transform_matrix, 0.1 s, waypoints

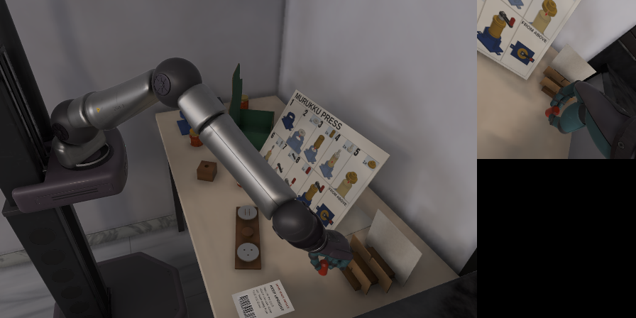R 563 -445 77, 1 0 -100, 100 3 1, 14, tips 15 32 123, 24 61 125, 6 61 124, -10 42 56, -22 42 51. Base. Camera 213 -826 731, 27 76 -59, 94 -33 1
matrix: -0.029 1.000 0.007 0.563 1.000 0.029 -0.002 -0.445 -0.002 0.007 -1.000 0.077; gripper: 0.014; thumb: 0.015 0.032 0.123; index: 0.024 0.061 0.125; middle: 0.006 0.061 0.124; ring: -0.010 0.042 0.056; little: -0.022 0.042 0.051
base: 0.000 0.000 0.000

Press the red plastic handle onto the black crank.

matrix: -0.016 1.000 0.000 0.552 1.000 0.016 -0.004 -0.367 -0.004 0.000 -1.000 0.119; gripper: 0.000; thumb: 0.016 0.043 0.120; index: 0.023 0.055 0.123; middle: 0.006 0.056 0.122; ring: -0.011 0.043 0.056; little: -0.021 0.042 0.051
base: -0.001 0.000 0.000
